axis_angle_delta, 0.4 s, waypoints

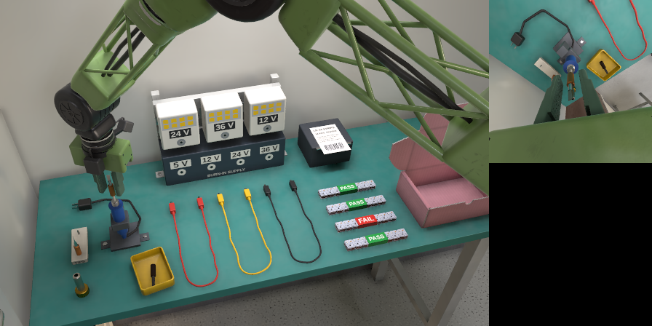R 1009 -29 169, 0 0 -100, -98 -20 0, 30. Base. Camera 431 522 931, 32 -67 -67, -90 -43 0

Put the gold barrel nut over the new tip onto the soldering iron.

position: 0.0 0.3 5.3; rotation: 0.00 -0.99 -0.17 0.1; gripper: 4.5
base: 0.0 0.0 0.0
